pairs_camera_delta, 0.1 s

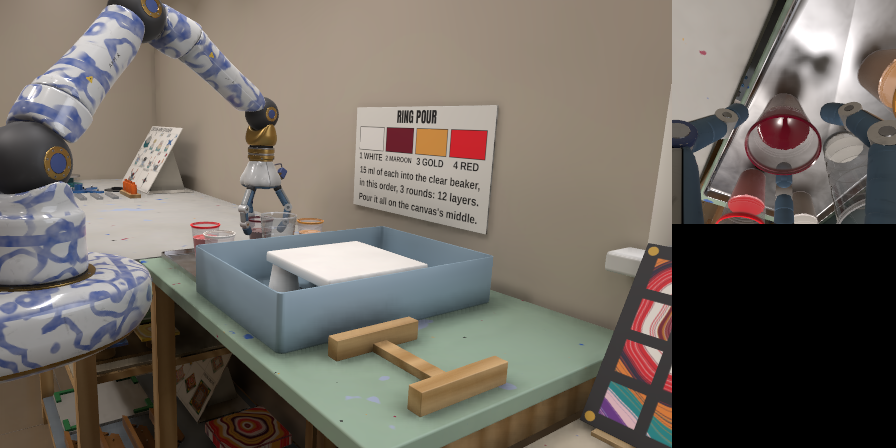R -175 4 1193, -4 98 18, 56 17 -81, 76, tips 0 -45 146, 40 23 146, -40 23 146. Base. Camera 290, 4 -98 -18

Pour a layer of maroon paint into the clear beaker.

position x=-1 y=+11 z=+2 rotation rx=+0.2 ry=+0.0 rz=-0.1 grip=-8 thumb thumb_x=+0 thumb_y=+4 thumb_z=+0 index index_x=-3 index_y=-2 index_z=+0 middle middle_x=+3 middle_y=-2 middle_z=+0 | base forward=+0 left=+0 turn_left=+0.0
